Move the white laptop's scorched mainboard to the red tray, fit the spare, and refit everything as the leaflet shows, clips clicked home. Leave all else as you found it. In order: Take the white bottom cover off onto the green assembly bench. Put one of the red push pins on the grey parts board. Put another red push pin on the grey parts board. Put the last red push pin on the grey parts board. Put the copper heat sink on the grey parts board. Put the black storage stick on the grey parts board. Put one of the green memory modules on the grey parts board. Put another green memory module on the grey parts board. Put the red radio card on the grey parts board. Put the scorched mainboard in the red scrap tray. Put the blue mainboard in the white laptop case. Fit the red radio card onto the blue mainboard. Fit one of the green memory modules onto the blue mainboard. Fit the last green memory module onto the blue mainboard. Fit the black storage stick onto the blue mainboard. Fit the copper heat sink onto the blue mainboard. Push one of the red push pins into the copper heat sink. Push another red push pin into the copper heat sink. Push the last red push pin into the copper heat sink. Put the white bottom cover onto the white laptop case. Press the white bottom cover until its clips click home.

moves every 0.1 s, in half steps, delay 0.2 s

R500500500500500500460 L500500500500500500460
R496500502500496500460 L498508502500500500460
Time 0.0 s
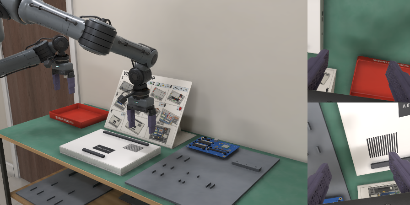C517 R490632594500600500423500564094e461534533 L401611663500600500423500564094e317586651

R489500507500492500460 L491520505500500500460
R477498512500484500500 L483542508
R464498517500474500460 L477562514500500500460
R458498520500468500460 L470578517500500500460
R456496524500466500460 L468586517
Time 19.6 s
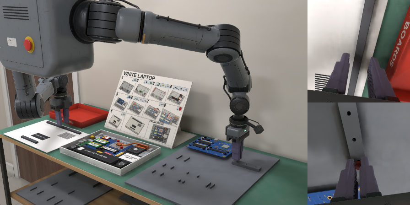C517 R580657575500600500438500422010e554539525 L391657682500600500564500577031e383606594

hold
R500502500
hold
hold
R500502500500500500510
R498502500500500500506
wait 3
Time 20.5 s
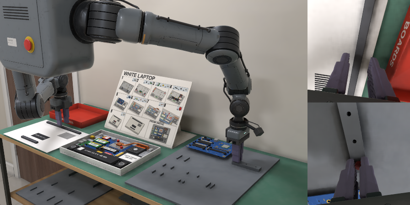C517 R580659575500600500438500422010e553541525 L391657682500600500564500577031e384606594

hold
R502492500
R502480500e504482496
R490472503
R469468509
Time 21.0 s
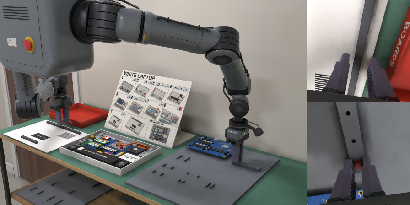C517 R580659575500600500438500422016e553541525 L391657682500600500564500577031e384606594

R442472517
R417476526
R403484531
R396492532e498498518
R394498534e495504530
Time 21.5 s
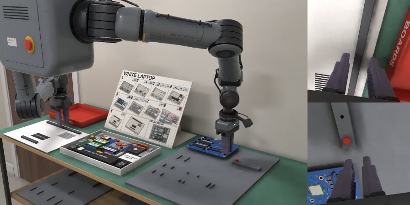C517 R568651579500600500438500422016e555535522 L391657682500600500564500577031e383606594

R394500534e493510535
R394500532e490514541
R393502532e488516547
R393500532500500502500e483518553
R394500534e478520558
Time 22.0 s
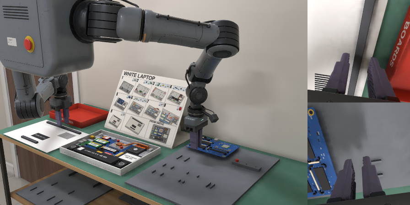C517 R540650588501600500437500422016e553537530 L391657682500600500564500577031e383606594

R396500534e474520562
R394502532
R394500532
R394500532
R394500532
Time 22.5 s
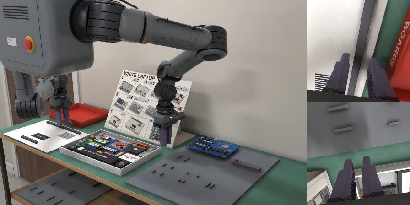C517 R513650597500600500437500422016e547543546 L391657682500600500564500577031e383606594

R394500534e445518573
R398504533
R405510531
R419516524
R444516517
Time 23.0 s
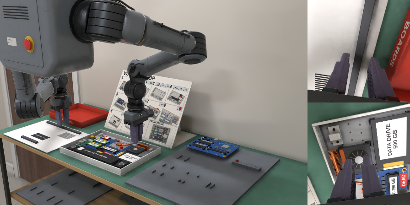C517 R481650607500600500437500422016e533549565 L391657682500600500564500577031e383606594

R469512509
hold
hold
hold
R500500500
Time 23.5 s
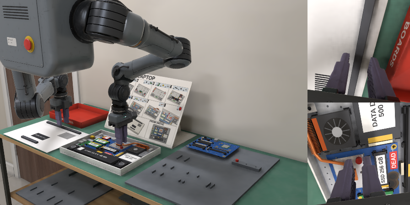C517 R468653611500600500437500422016e523554573 L391657682500600500564500577031e383606594

R500506500
R500518500
R500522498
R498520500
R500514500
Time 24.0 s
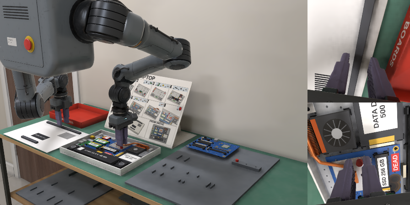C517 R468656611500600500437500422016e522555573 L391657682500600500564500577031e383606594

R500510500
hold
hold
R500500502500500500484
hold
R500500500
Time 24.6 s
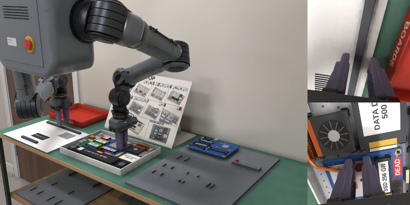C517 R468659611500600500437500422016e521557572 L391657682500600500564500577031e383606594

hold
hold
R500494500
R500488500
R500476500
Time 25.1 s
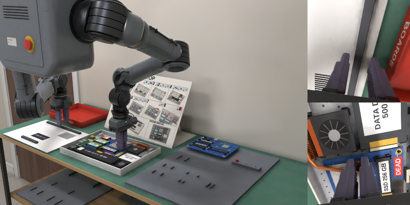C517 R468659611500600500437500422010e521557572 L391657682500600500564500577031e383606594

R502470496e510480505
R514472479
R528478458
R542482438
R554486423
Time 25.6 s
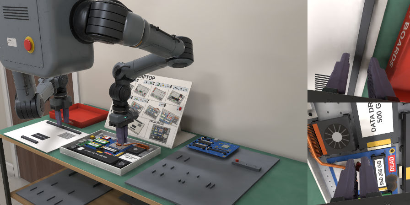C517 R470652608500600500437500422010e525553572 L391657682500600500564500577031e384606594

R560494417
R564498420e560482423
R575500431e556474419
R587500448
R596502463
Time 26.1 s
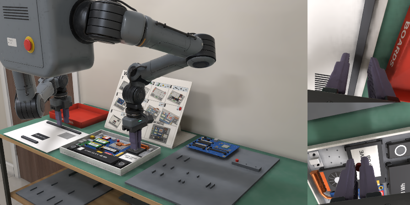C517 R486650587500600500438500422010e541549554 L391657682500600500564500577031e384606594

R601500477
R604500486
R604500488e522470440
R604500488e517470447
R604500486
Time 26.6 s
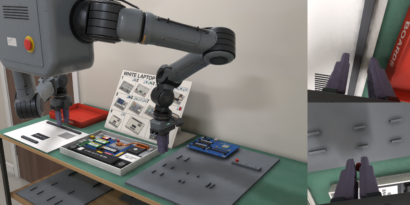C517 R513650579500600500437499422010e552542531 L391657682500600500564500577031e383606594

R604500486
R604500488
R604500488
R604500488
R604500486e503484490
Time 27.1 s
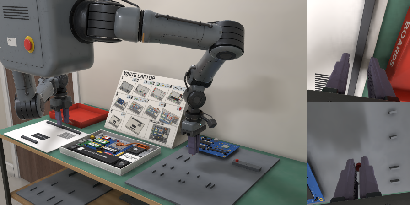C517 R539650575499600500438499422010e555536518 L391657682500600500564500577031e384606594

R604500486e502490498
R604498488500500498500e500498498
R602502486e499500506
R596508487e500504522
R587514490
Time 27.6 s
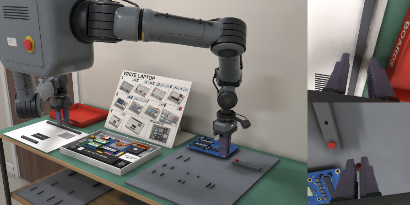C517 R570650571500600500437500422010e555534515 L391657682500600500564500577031e383606594

R563516492
R541512496
R520508498
hold
hold
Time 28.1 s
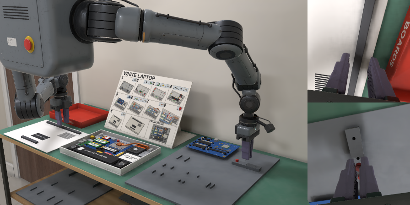C517 R588653569500600500437500422010e554536521 L391657682500600500564500577031e383606594

hold
R500510500
R498520500
R498520500
R500516500
R500514500
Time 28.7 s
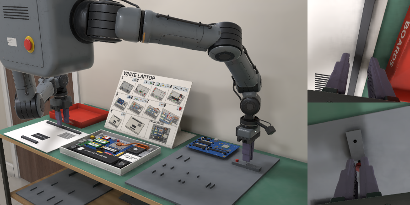C517 R588655569500600500437500422010e554538522 L391657682500600500564500577031e383606594

R500512500
hold
hold
hold
hold
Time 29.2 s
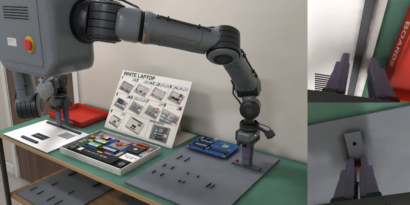C517 R588659569500600500437500422010e553540524 L391657682500600500564500577031e383606594

R500502500500500500510
R498502500500500500506
hold
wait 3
R502492500
R500480500
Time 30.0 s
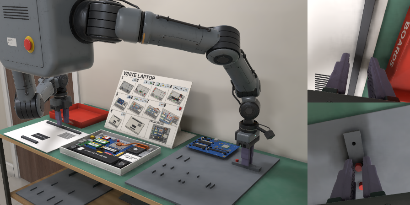C517 R588659569500600500438500422016e553540524 L391657682500600500564500577031e383606594

R489472505
R473470513
R449472525
R424474537
R409482544e501486506
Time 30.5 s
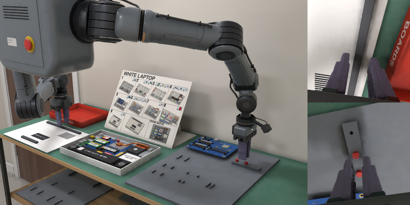C517 R584653571500600500437500422016e554537521 L391657682500600500564500577031e383606594

R404494543e500494522
R401498545
R401500547500500502500
R401502547
R401500547
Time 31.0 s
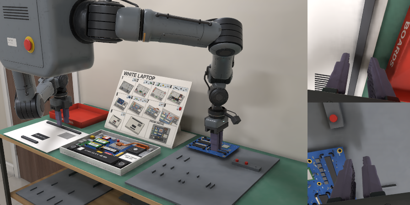C517 R559649583501600500437500422016e555535523 L391657682500600500564500577031e383606594

R401500545
R403500547e482512559
R403500547e478514564
R401500547e474516566
R401502545e470518565
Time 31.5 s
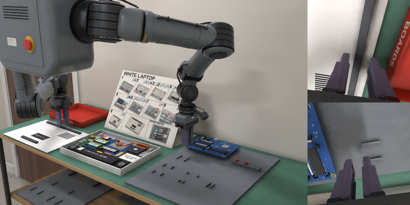C517 R532649596500600500437500422016e551539536 L391657682500600500564500577031e383606594

R401500547e466516567
R403500545
R403500545
R401500545
R401500547
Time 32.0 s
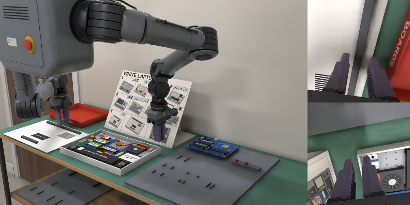C517 R507650607500600500437500422016e542543554 L391657682500600500564500577031e383606594

R403500547
R401500547e431508566
R405504543e426510561
R412510542e425516551
R426516535
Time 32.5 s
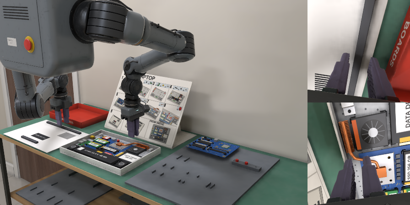C517 R477650622500600500437500422016e526548573 L391657682500600500564500577031e383606594

R450516523
R473510511
R489504505
hold
hold
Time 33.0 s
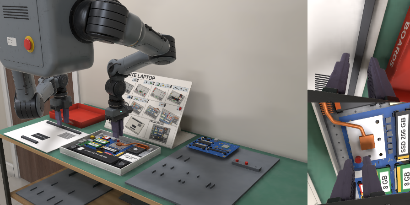C517 R463653629500600500437500422016e510552582 L391657682500600500564500577031e383606594

hold
R500512500
R502522500
R500522500
R500518500
R500514500
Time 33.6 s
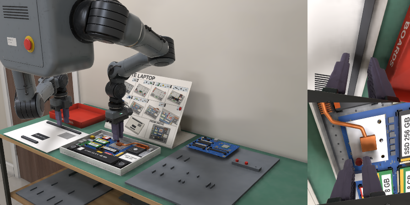C517 R463656629500600500437500422016e509554582 L391657682500600500564500577031e383606594

R500508500
hold
hold
R500500500500498500484
hold
hold
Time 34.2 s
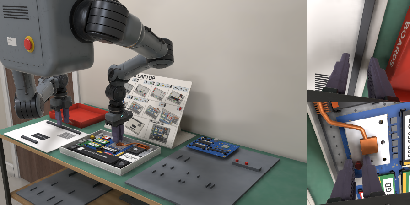C517 R463659629500600500437500422016e508555582 L391657682500600500564500577031e383606594

hold
hold
hold
hold
R500494500
R500488500
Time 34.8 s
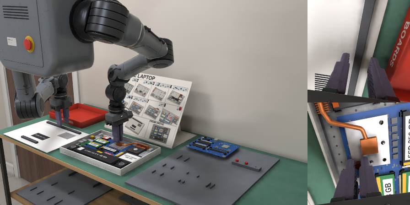C517 R463659629500600500438500421010e508555582 L391657682500600500564500577031e383606594

R502476500
R502470496
R510472479
R522478456
R537482431e564488464
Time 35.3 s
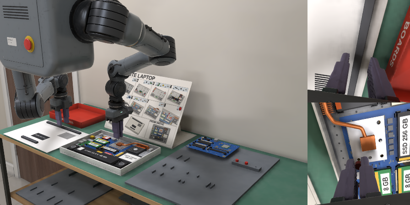C517 R463653628500600500438500421010e510553582 L391657682500600500564500577031e383606594

R544488416e571488452
R547494408
R549498408
R553500409
R559502411
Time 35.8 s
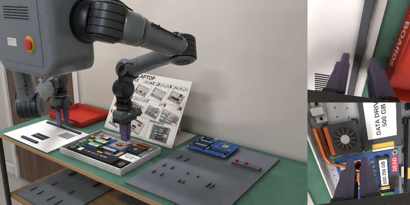C517 R474650607500600500438500421010e527551571 L391657682500600500564500577031e384606594

R566500420e560484421
R575500431e556476419
R586500444
R595502455
R600500467500502500500
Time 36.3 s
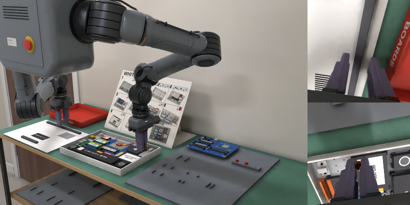C517 R492650585500600500438500421010e544547549 L391657682500600500564500577031e384606594

R601500475
R602500480e520470438
R604500482
R604500482
R604500482
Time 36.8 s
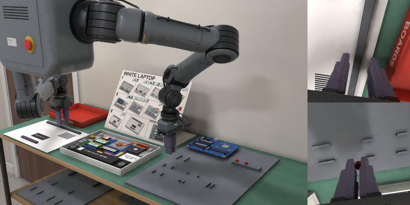C517 R520650577500600500437500422010e553540527 L391657682500600500564500577031e384606594

R602500484
R604500484
R604500482e502486478
R604500482e503482488
R604500482500500498500e503488494
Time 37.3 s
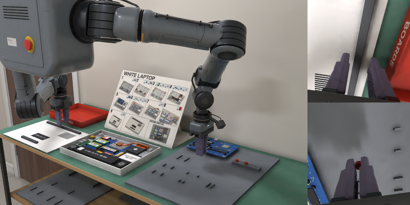C517 R548650572500600500437500422010e555535514 L391657682500600500564500577031e384606594

R602498482
R602500482
R602502484
R596508483
R586514484
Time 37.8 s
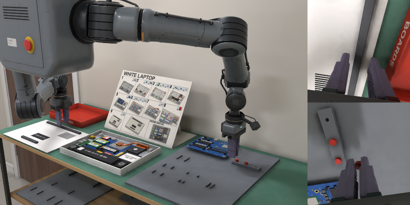C517 R577650566500600500437500422010e555533513 L391657682500600500564500577031e384606594

R563516488
R541512494
R520508498
hold
hold
